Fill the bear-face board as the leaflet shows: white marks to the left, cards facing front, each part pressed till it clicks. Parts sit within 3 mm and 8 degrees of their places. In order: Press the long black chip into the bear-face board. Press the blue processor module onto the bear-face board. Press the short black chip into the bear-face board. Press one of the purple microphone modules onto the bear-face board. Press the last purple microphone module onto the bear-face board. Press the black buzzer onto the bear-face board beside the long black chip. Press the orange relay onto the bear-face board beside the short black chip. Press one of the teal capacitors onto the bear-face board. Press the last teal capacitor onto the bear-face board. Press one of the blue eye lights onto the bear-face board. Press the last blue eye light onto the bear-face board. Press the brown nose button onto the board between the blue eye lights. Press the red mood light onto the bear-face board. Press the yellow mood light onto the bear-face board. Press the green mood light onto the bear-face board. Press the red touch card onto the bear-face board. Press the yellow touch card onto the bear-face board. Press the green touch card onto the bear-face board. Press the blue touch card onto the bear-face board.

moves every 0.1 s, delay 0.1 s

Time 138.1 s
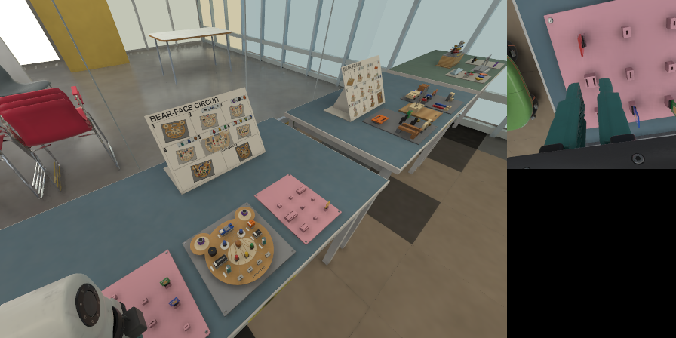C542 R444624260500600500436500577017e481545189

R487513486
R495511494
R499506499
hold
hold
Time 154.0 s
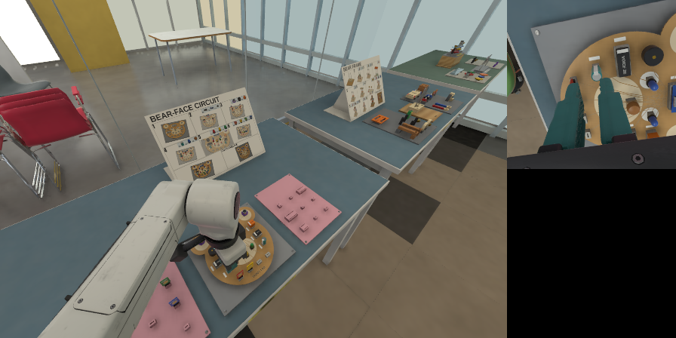C542 R480622302500600500436500577019e468550221

R446500492
R448503492
R450506491
R457509493
R467511495e500502503
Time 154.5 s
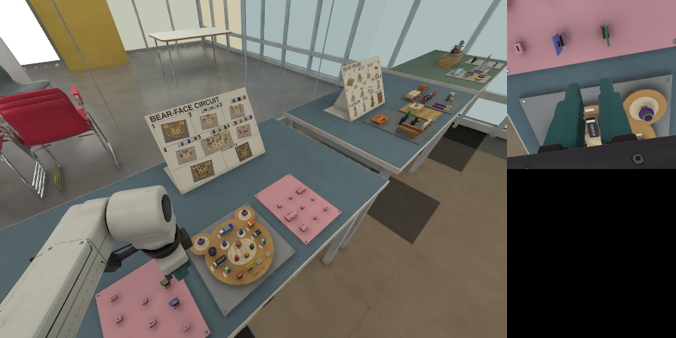C542 R453624298500600500436500576019e469550219

R481511497
R492510498
R498506500
hold
hold
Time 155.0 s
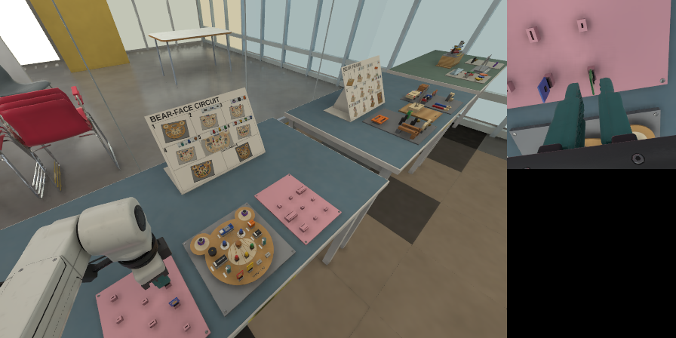C542 R445629297500600500436500577019e469552220

hold
R501507500
R501514500
R501515500
R500510500
R500505500
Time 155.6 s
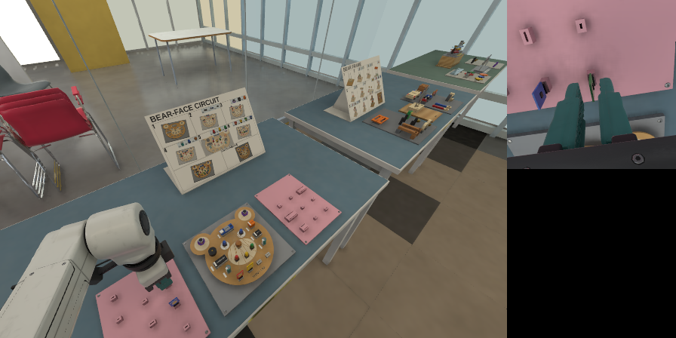C542 R445633297500600500436500577019e470555220

R500502500
hold
R500500500500500500481
hold
hold
hold
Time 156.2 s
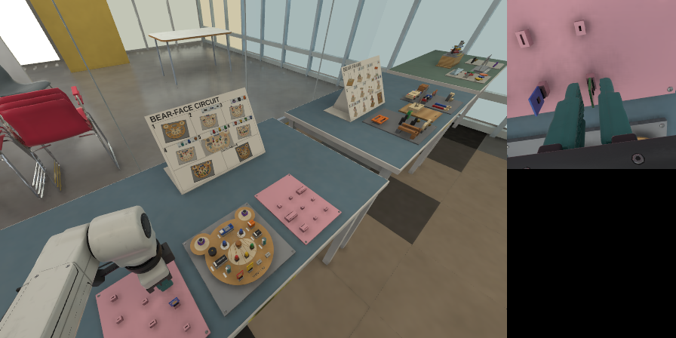C542 R445635297500600500436500576015e470555220

hold
hold
hold
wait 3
R500495500
R501491500
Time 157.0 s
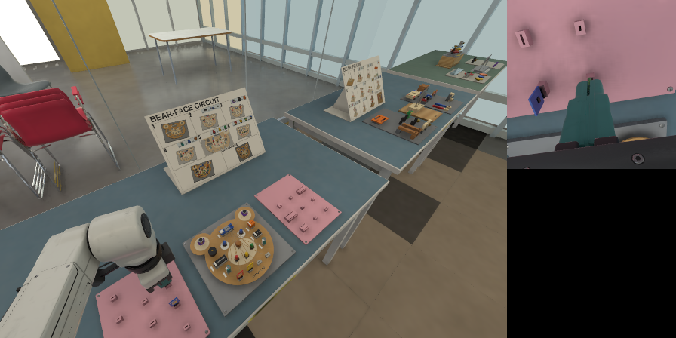C542 R445634297500600500436500577001e470555220

R502484500
R506478501
R520476504e497485497
R535478508e497486498
R547483511
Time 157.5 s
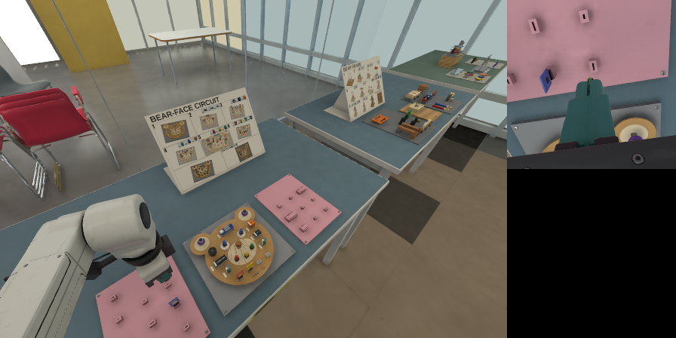C542 R451625298500600500436500577001e469549219

R552487512
R555492512
R556495513e497501515
R556499513
R555501513
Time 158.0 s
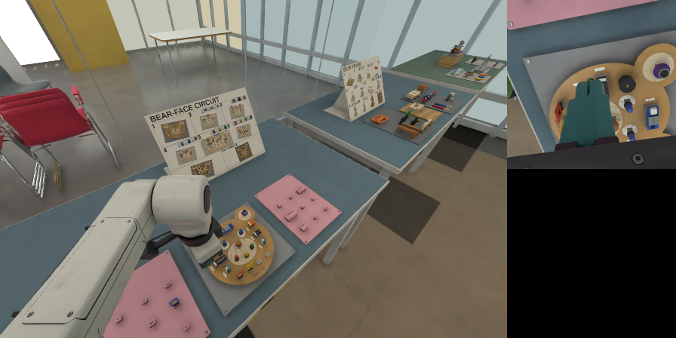C542 R479620305499600500436499576001e467549225

R553505512
R549509510
R537515508
R524518505
R512517503
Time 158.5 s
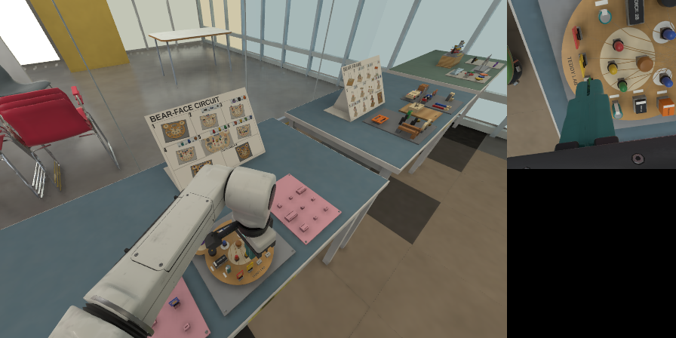C542 R503625310500600500436500576001e468557237

R504513501
R501507500
hold
hold
hold
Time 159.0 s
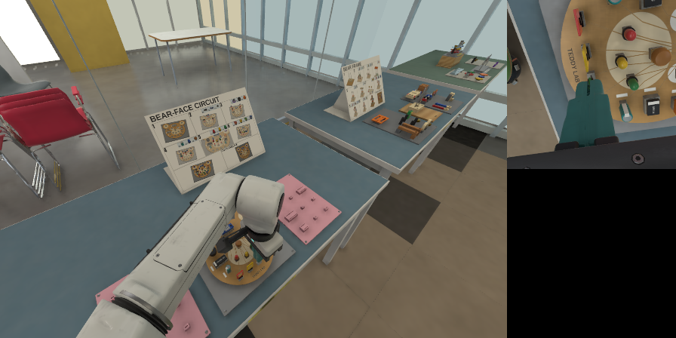C542 R505629311500600500436500576001e469559237

R500500500
R500501500
R500503500
R500504500
R500505500
R500506500e500500501
R500507500
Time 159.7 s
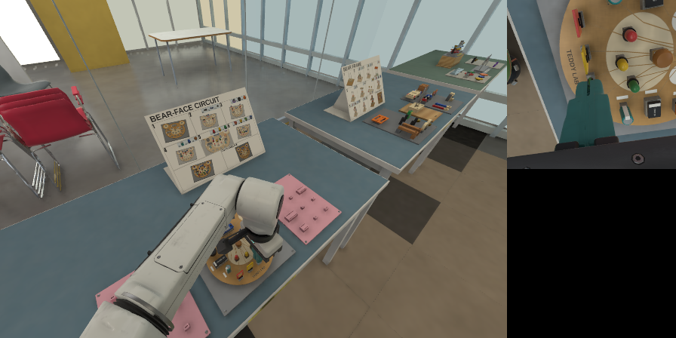C542 R504631311500600500436500576001e469560237

R500507500
hold
hold
R500502500500500500512
R500500500
R500499500
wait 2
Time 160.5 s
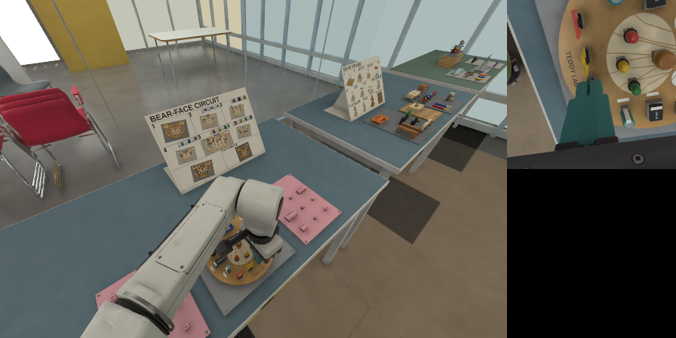C542 R505632311500600500436500577004e469560237

hold
hold
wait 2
R500494500
R499488499500500500506
R495484497
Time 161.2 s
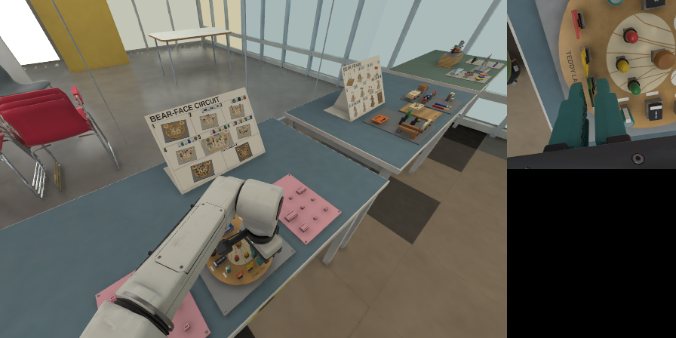C542 R504630311500600500436500577013e469559237

R488483494
R475484488
R462487482
R454492477
R451496476e503486464
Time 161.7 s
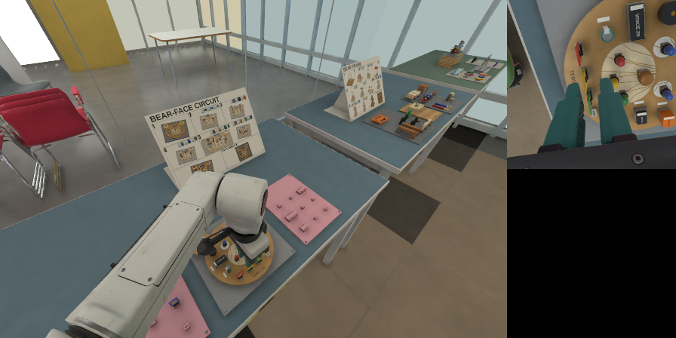C542 R492623305500600500436500577019e468552224

R450498476e504487467
R450500476e505490471
R451503476e506495475
R452506477e506497479
R459509480
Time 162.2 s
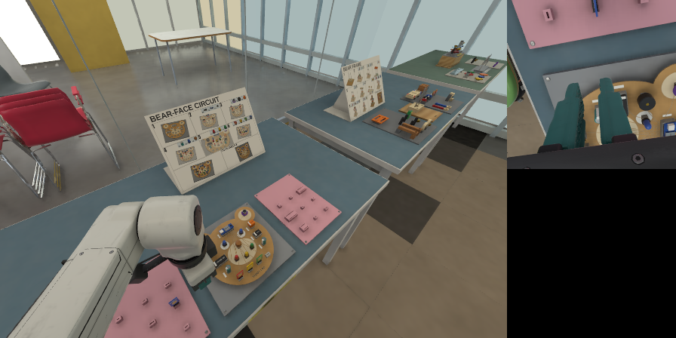C542 R466623292500600500436500577019e471548210

R468511484
R481512491
R492510496
R498506499
hold
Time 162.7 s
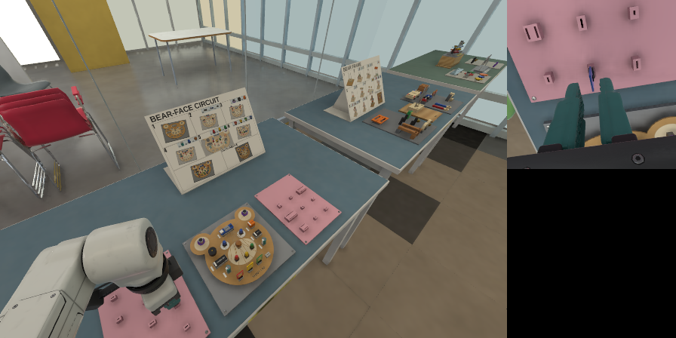C542 R454628286500600500436500577019e472550208

R500500500
hold
hold
R500507500
R500513500
R501514500
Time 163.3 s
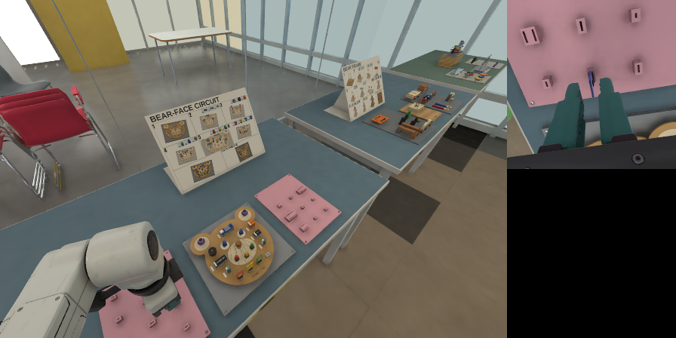C542 R454631286500600500436500577019e473552208

R501511500
hold
hold
hold
R500500500500500500481
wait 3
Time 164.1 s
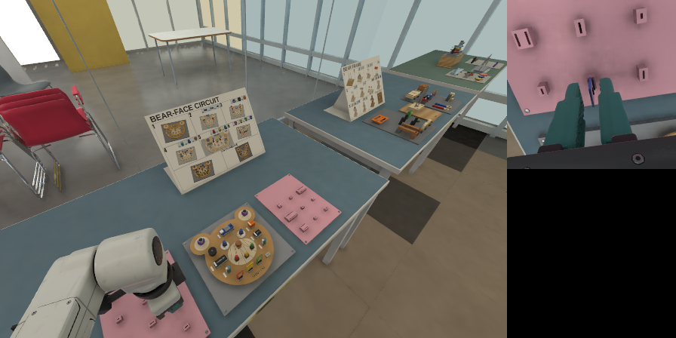C542 R454635286500600500436500577019e473554208

hold
hold
hold
hold
hold
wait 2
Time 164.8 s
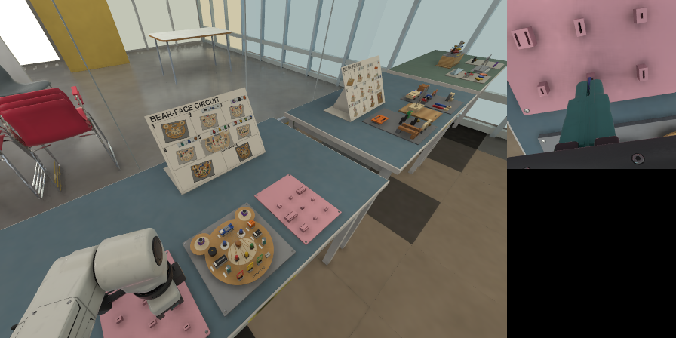C542 R454635286500600500436500577001e473554208

hold
R500496500
R500491500
R501485500
R504480501e497487499
R514477507e496486501
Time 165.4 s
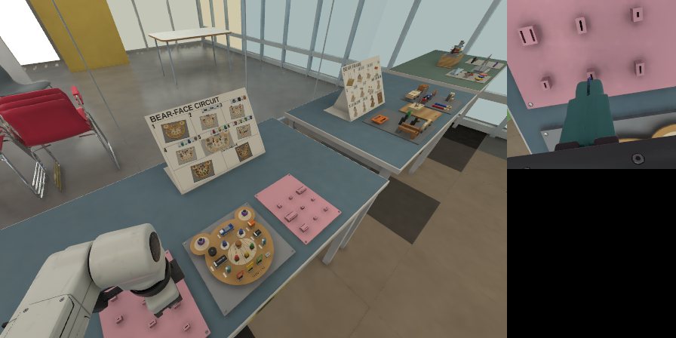C542 R455629286500600500436500577001e472550208

R526476514e495488507
R538480520e494492513
R543485523e493496518
R546490524e493500523
R547492524e493502527
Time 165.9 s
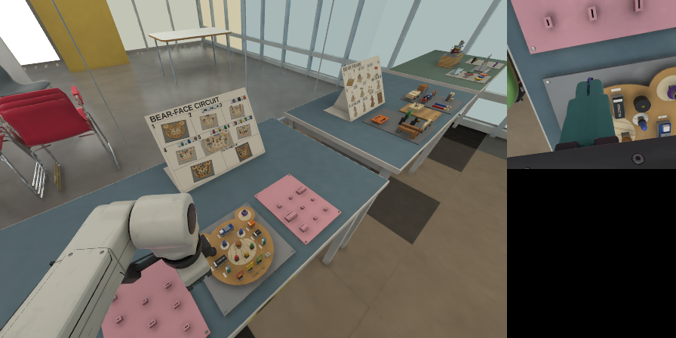C542 R474620296500600500436500577001e469547215

R548495525
R548498525
R547501524
R547504523
R544508523e501512542
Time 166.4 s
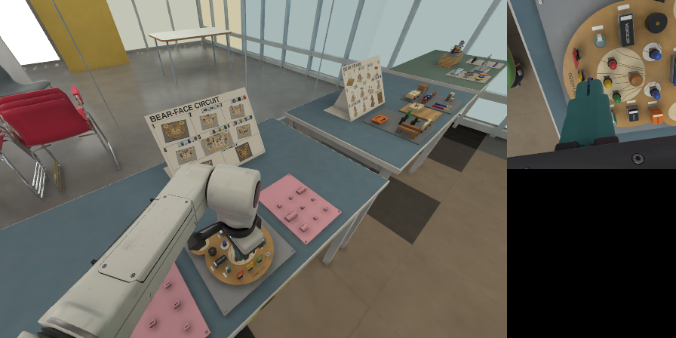C542 R499619309500600500436500577001e467552234

R538512520e503512538
R527517513
R515520507
R506518503
R501512501
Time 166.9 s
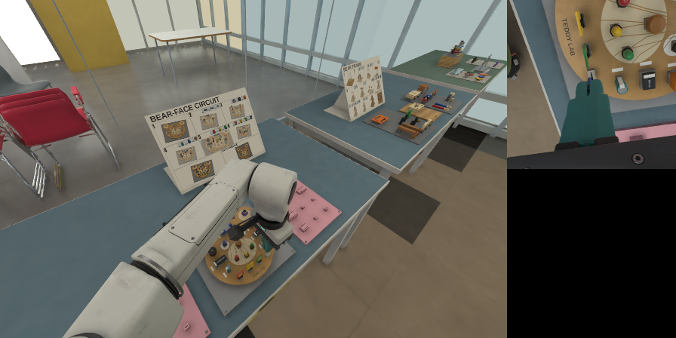C542 R511628316500600500436500577001e469558246

R500506500
R500502500
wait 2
R500500500
R500501500
R500503500
